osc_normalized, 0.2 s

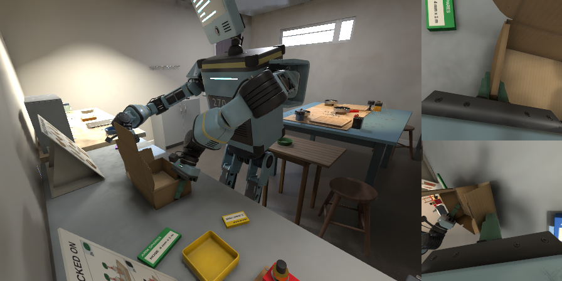R 487 -222 66, 3 69 -72, -3 -72 -69, 0. L 482 105 23, 51 -1 -86, -3 -100 -1, 9. Base. Camera 771 636 455, -62 -70 -36, -74 67 -4

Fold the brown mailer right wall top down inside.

[0.004, 0.098, 0.095, -0.064, 0.001, -0.001, 1.00, 0.000, 0.000, 0.000, 0.003, 0.000, -0.003, 1.00, 0.000, 0.000, 0.000]
